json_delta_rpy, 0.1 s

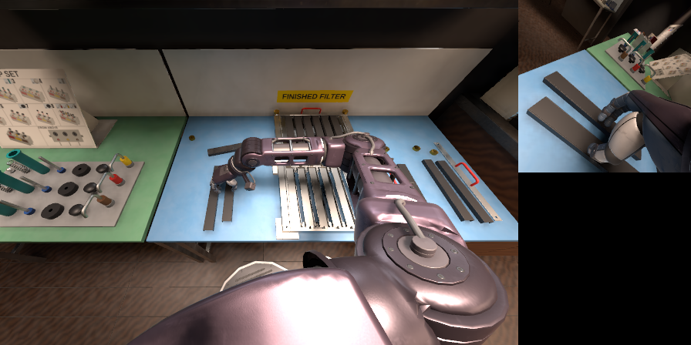R 422 -16 54, 0 1 -100, 34 94 0, 34, tips 13 16 104, 20 62 105, 5 63 106, -9 34 55, -19 34 49. Base. Head -20 56. Camera 118 -27 575, 53 -19 -83, -34 -94 0

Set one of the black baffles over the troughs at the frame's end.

{"arm": {"position": {"x": 5.0, "y": 14.2, "z": -4.2}, "grip": 0.43, "little": {"little_x": 0.9, "little_y": -1.0, "little_z": -0.1}}}
